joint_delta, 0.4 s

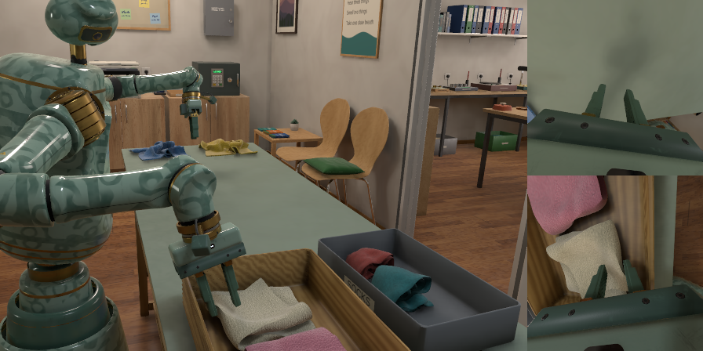R joints 126 119 -114 116 98 -95 114, 318 -596 51, 24 -15 -96, -97 -7 -23, 30. L joints 84 78 -65 96 143 -112 55, 466 417 130, 0 -34 -94, -1 -94 34, 34. Torso joints 246. Base. Camera 148 -1268 469, 32 91 -28, 95 -32 2

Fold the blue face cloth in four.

R497477559500564424537506 L498499499498498502497500 T501 B500500500
